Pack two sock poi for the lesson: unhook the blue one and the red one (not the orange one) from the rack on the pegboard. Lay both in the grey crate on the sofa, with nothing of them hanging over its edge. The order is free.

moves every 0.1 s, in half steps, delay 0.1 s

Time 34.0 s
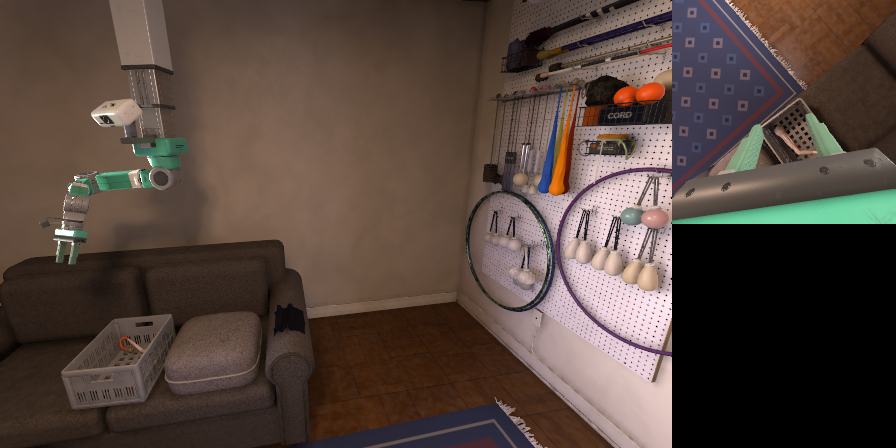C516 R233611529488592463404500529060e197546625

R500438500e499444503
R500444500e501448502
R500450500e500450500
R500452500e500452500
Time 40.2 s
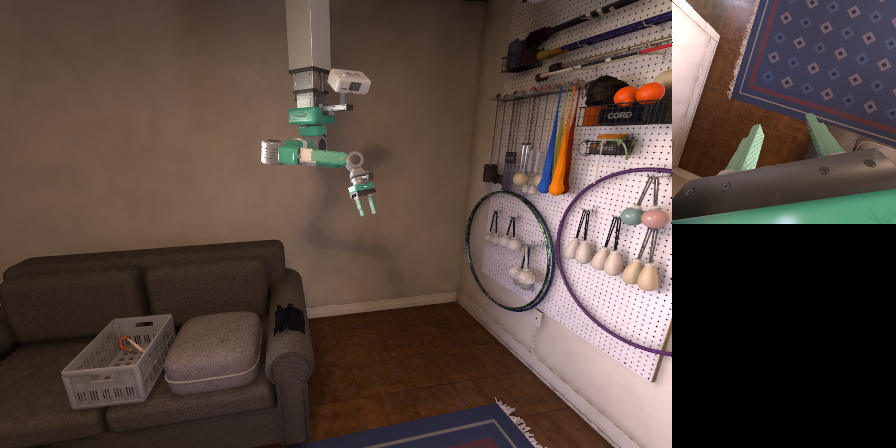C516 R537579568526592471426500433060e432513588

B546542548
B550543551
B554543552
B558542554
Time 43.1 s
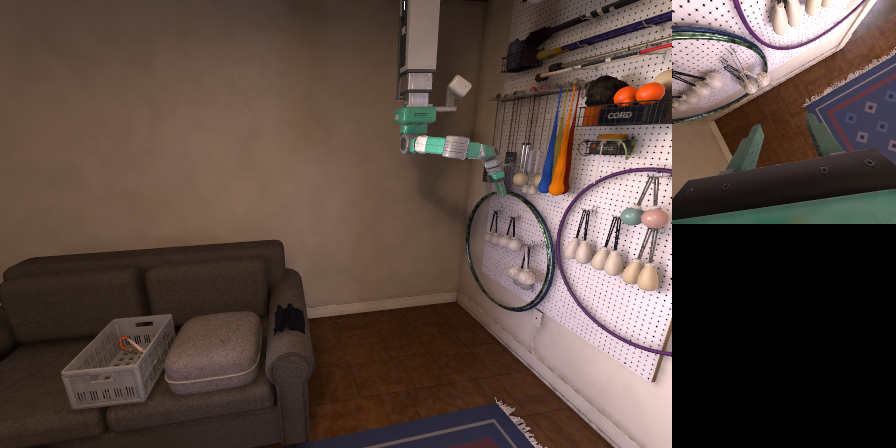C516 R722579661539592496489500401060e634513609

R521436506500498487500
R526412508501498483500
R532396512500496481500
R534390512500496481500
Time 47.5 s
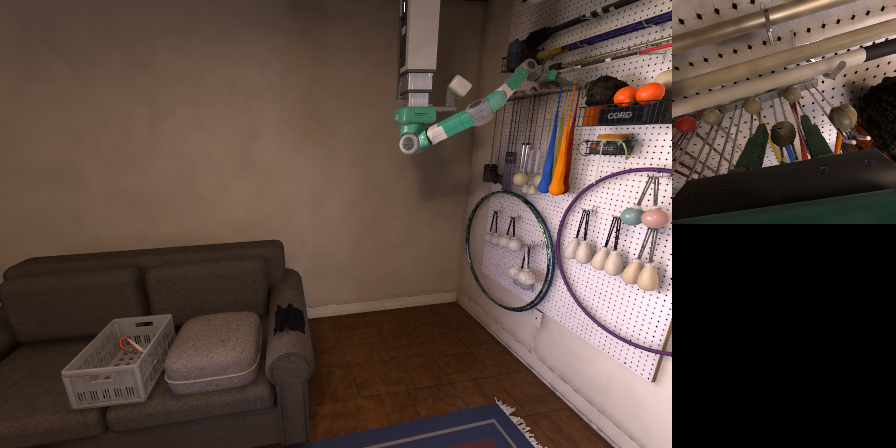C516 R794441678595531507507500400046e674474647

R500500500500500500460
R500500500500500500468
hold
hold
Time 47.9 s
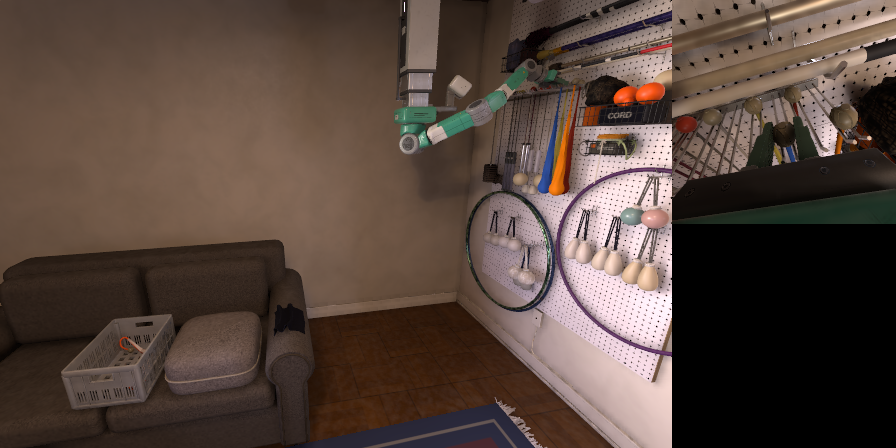C516 R794441678595531507507500400026e674474647

R500500500
hold
hold
hold
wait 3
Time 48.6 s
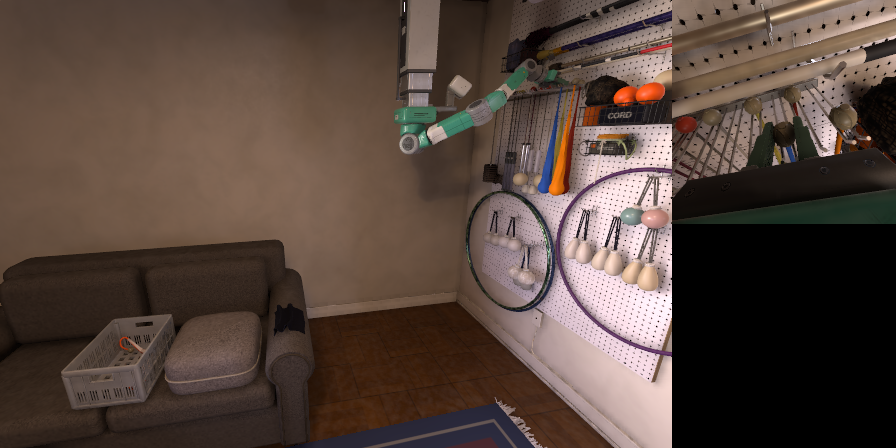C516 R794441678595531507507500400026e674474647

R501500502
hold
hold
R500498500
hold
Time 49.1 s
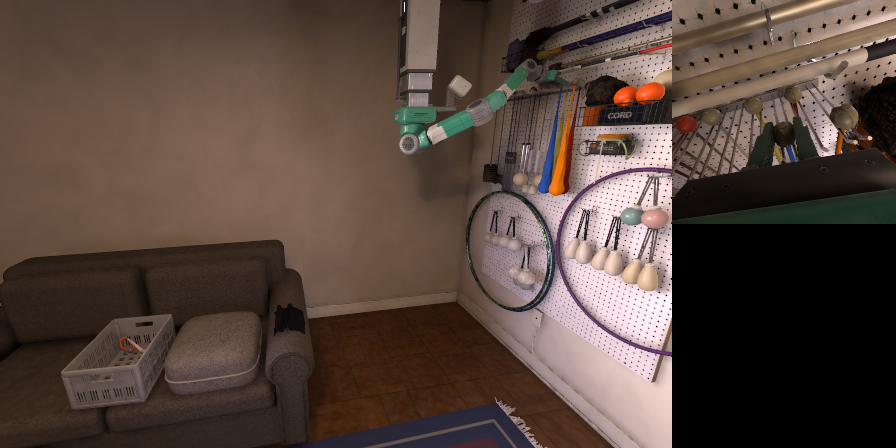C516 R794441678595531507507500400026e674474648

hold
Re504508501
Re512518504
Re515524508
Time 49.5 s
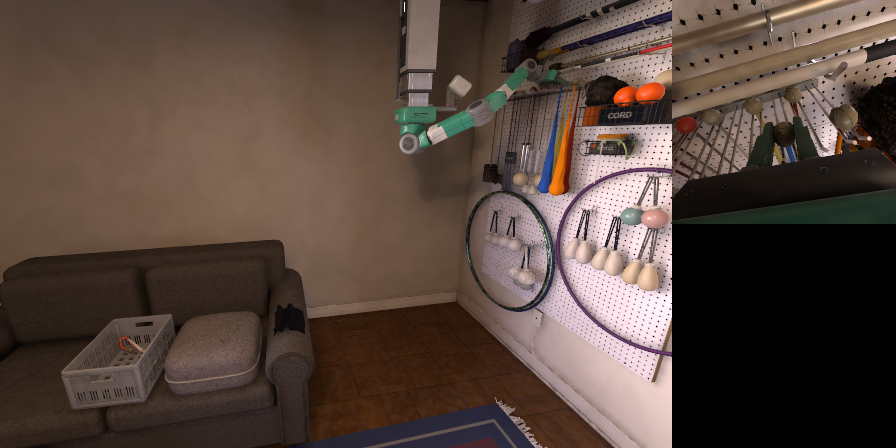C516 R794440678595531507507500400026e674475648

R500492500e515516514
R500472500
R496462499
R487474498
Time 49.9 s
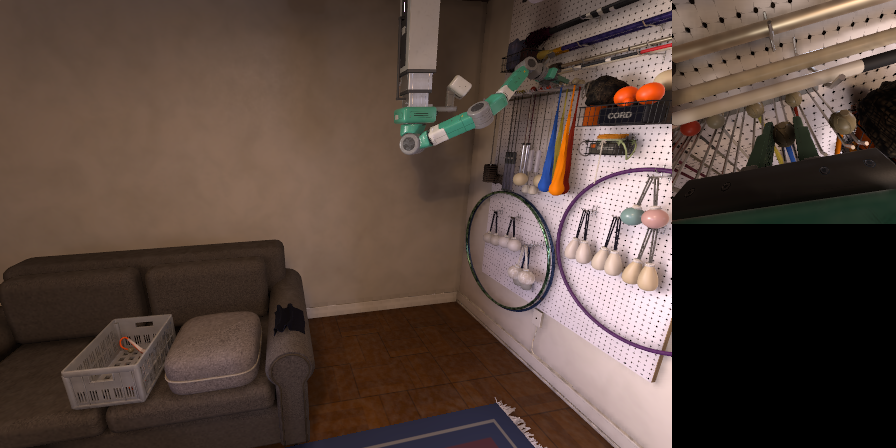C516 R794437678595531507507500400026e677477650

R475490496
R464500493
R455500492
R452502489
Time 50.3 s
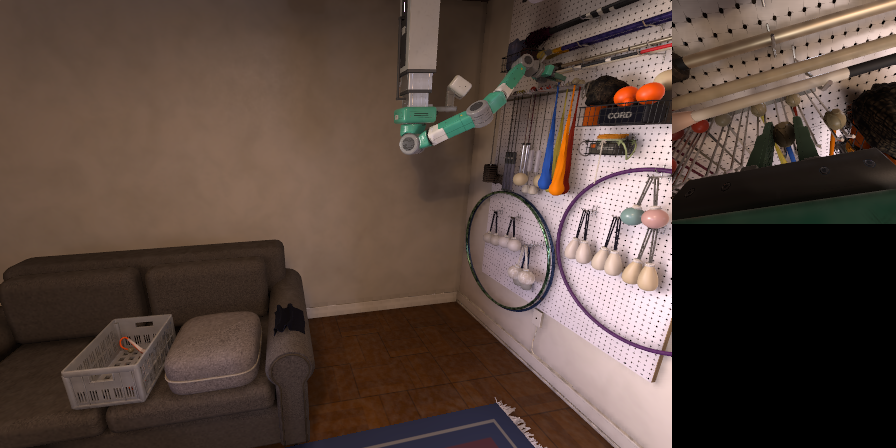C516 R788435677595530506507500400026e675476648

R456508489501502502500
R465524489499506504500
R466540488500508506500
R458552483501510508500
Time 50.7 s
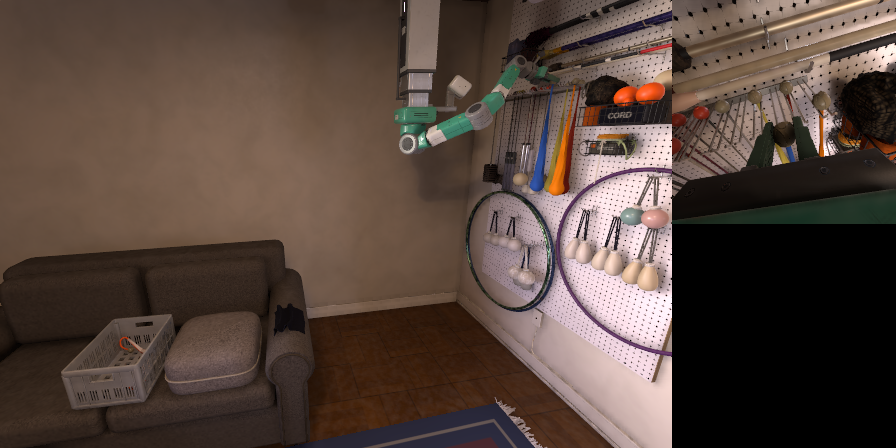C516 R780438675595532504504500400026e671478640

R449556479501512510500
R442558478501514510500e464518455
R439560476501514510500e462518456
R441566476502514512500e466520461
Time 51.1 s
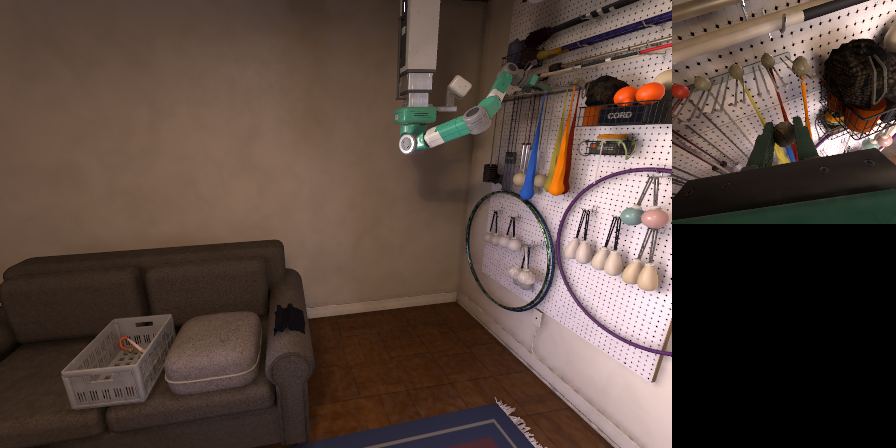C516 R769450671593537496495501400026e665483632

R450576477503518514500e472524467
R460594476503522516500e478528474
R466606474506526517500e485528480
R472612474509526520500e483520482
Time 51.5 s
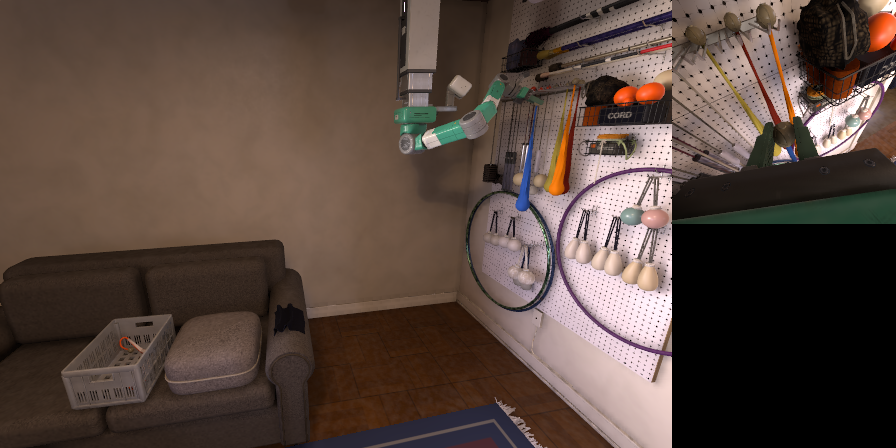C516 R759467666588545484482502402026e659489624

R475610477509528520500e487514487
R475610477509528520500e495522491
R475610477509528520500e500528494
R475608477509528520500
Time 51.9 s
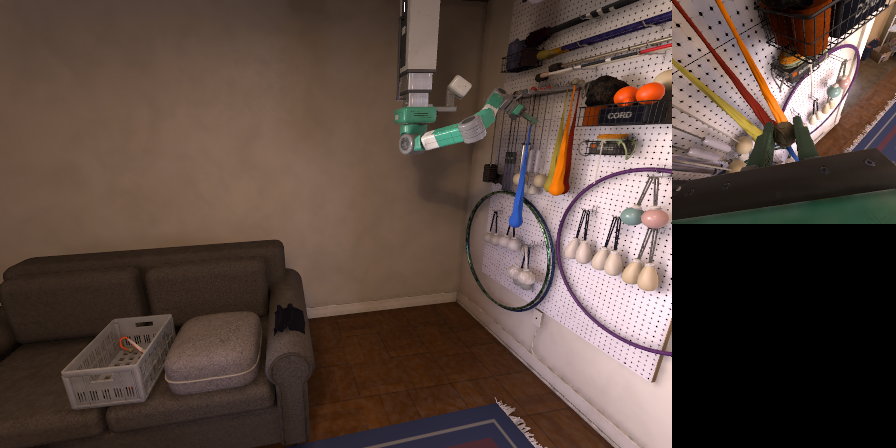C516 R753489661577557472462504407026e656494621

R475608477509528520500
R476608479512528521500
R478606480513528521500e504530499
R480604484515530520500e499510498
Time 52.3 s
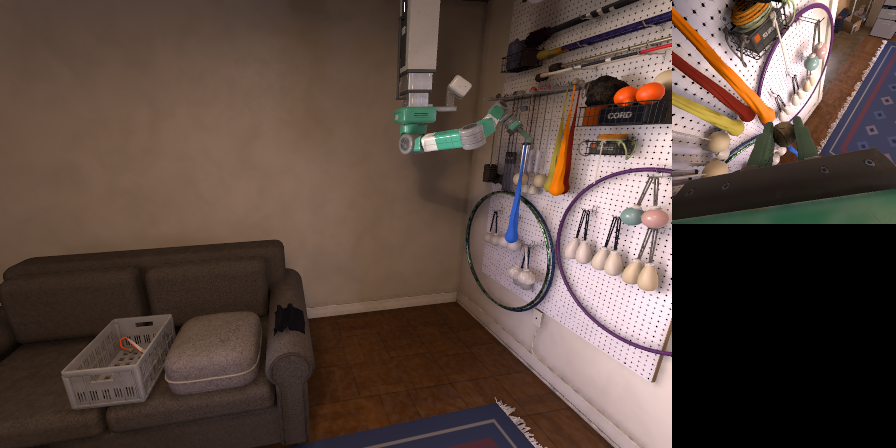C516 R748512656561570463444504417026e656502620

R479602482515530520500e500502500
R482598483517528520500e497498499
R482590485515526518500e499514498
R485572488511522515500e504526501
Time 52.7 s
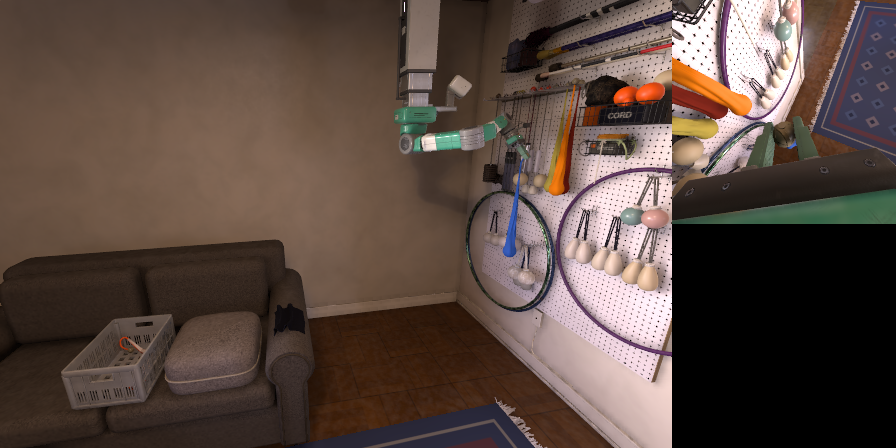C516 R745533653543581460428504431026e656503620

R487560494510516511500e508530504
R489554493510514509500e503520501
R491552492508514510500e500502500
R491548492508516510500e500494500
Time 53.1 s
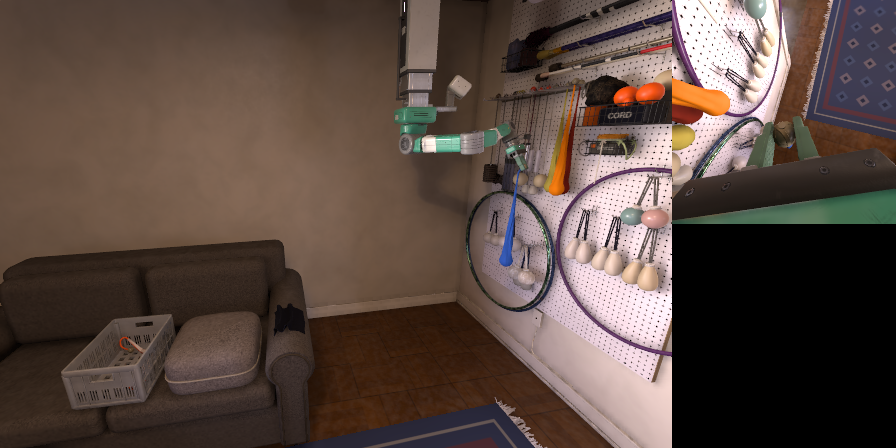C516 R742546651531587461420502440026e657508620

R491544492507514508500e504506499
R492536494506510506500e501516497
R494524496506506504500e503514501
R499512498503504503500
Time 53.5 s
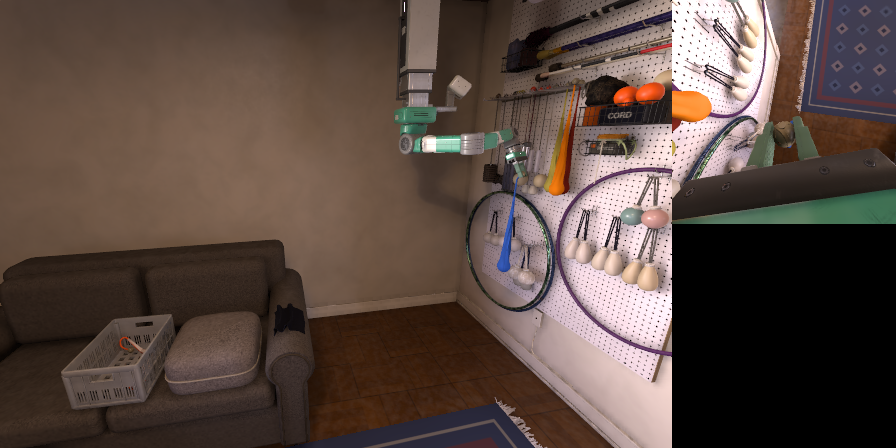C516 R740555650523590463415500448026e657510620

hold
hold
hold
B499500499
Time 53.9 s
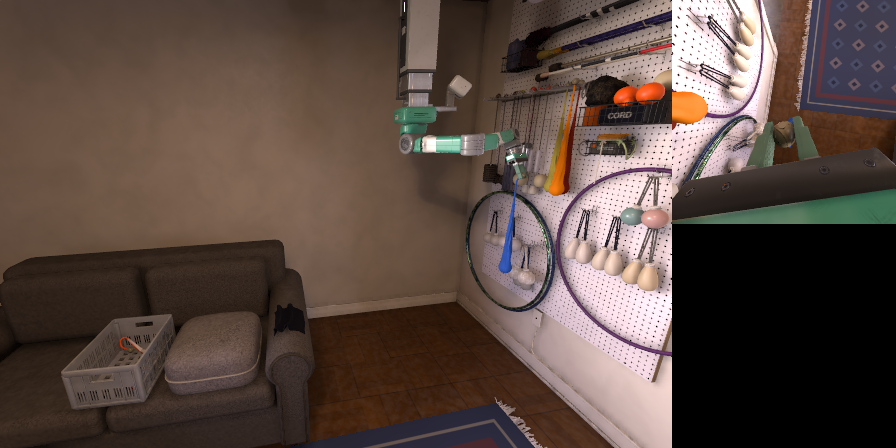C516 R740556649522591464414500449026e658510620

B496500496
B490500490
B483499483
B476499476
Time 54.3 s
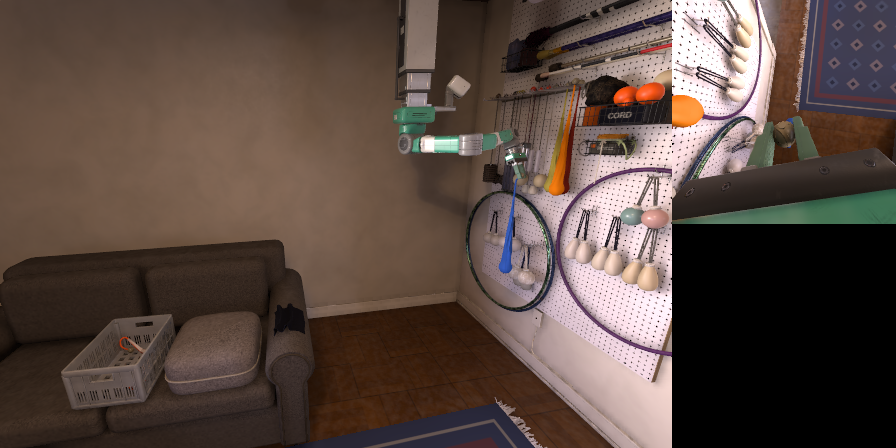C516 R737556647521591463413500451026e655510619

B470499470
R498500501 B464497464
B458495458
B452494454
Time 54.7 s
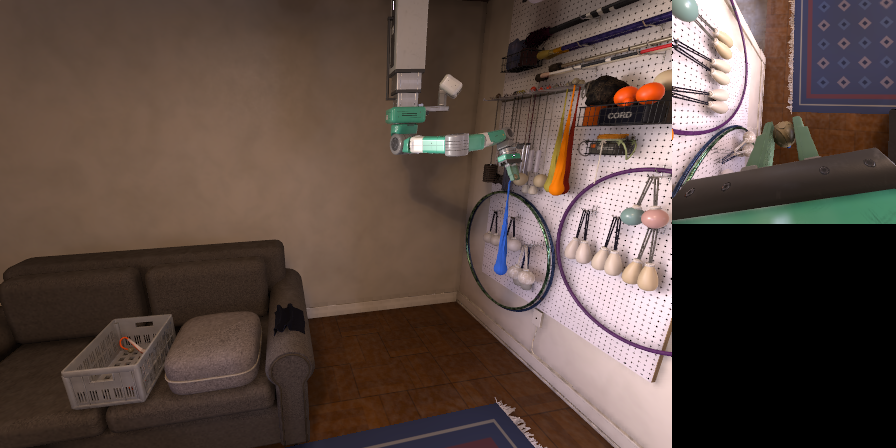C516 R719556631517591461409500459026e637510613

B447492449
B442489444
B439485441
B435482438
